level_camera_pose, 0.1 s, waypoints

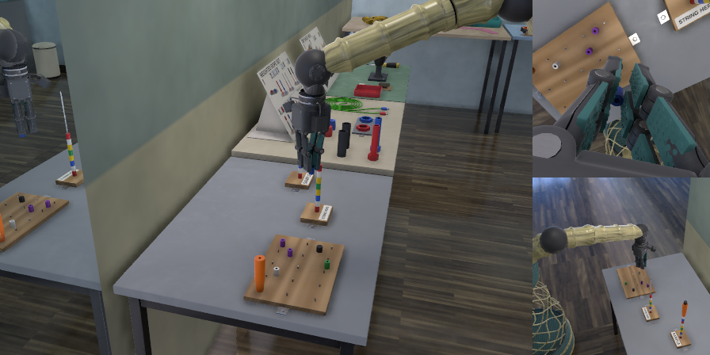R 110 507 1160, 0 100 0, 89 0 46, 12. Camera 744, 0 43 90, 100 -1 0
R527627540500600500589500546012

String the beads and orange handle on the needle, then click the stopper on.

R529615547500600500589500545000
